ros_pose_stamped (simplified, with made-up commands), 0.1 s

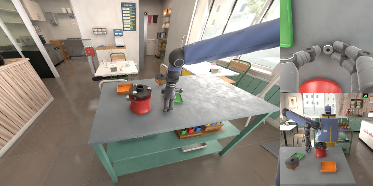R 617 -265 865, 0 0 -100, -98 20 0, 28, tips 0 -25 176, 15 26 178, -15 24 178. Camera 143 -17 1336, 82 -10 -57, -12 -99 0
pose: {position: {x: 0.6174, y: -0.2650, z: 0.8649}, orientation: {x: -0.633, y: 0.774, z: 0.000, w: 0.002}}
gripper: {position: 0.0277}
thumb: {thumb_x: 0.0000, thumb_y: -0.0253, thumb_z: 0.1765}
index: {index_x: 0.0152, index_y: 0.0257, index_z: 0.1781}
middle: {middle_x: -0.0152, middle_y: 0.0240, middle_z: 0.1778}

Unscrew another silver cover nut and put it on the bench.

pose: {position: {x: 0.6172, y: -0.2640, z: 0.8874}, orientation: {x: -0.623, y: 0.782, z: -0.002, w: -0.001}}
gripper: {position: 0.0223}
thumb: {thumb_x: 0.0000, thumb_y: -0.0228, thumb_z: 0.1764}
index: {index_x: 0.0152, index_y: 0.0227, index_z: 0.1781}
middle: {middle_x: -0.0152, middle_y: 0.0226, middle_z: 0.1777}
